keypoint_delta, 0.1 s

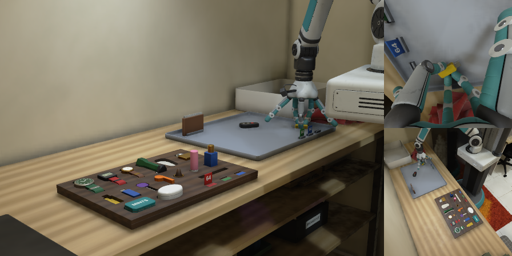R 376 377 1585, 0 100 0, 30 0 96, 17, tips 0 -19 148, 113 -36 129, 9 13 148, -9 13 147, -110 -36 131. Base. Camera 1179, 0 24 97, 100 1 0

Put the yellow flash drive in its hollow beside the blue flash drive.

R500501500504499514496499485t500512493i500500500m497493496r502494496l496499496
